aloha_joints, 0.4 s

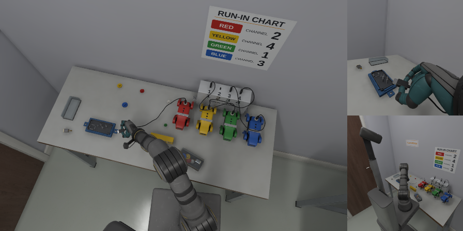R joints -36 38 1 115 -23 -32 56, 429 377 110, -6 61 -79, 94 30 17, 6, tips 15 25 91, 15 49 92, 6 37 53. Torso joints 591. Base. Camera 61 87 1245, 38 4 -92, 10 -100 0
[-0.636, 0.671, 0.023, 2.004, -0.401, -0.567, 0.970, 0.07, 0.015, 0.025, 0.091, 0.015, 0.049, 0.092, 0.006, 0.037, 0.053, 0.591, 0.000, 0.000, 0.000]

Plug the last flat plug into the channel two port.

[-0.955, 0.342, -0.235, 2.175, 0.223, -0.523, 0.430, 0.00, 0.016, 0.039, 0.084, 0.018, 0.037, 0.084, 0.006, 0.037, 0.053, 0.591, 0.000, 0.000, 0.000]
